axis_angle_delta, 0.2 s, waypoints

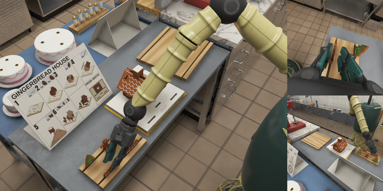R 539 436 85, -10 64 -76, 99 15 0, 26. Camera 65 692 1082, 48 -44 -76, -68 -73 -1

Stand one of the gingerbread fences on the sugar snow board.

position: -0.2 1.5 -1.8; rotation: 0.56 -0.48 -0.67 0.4
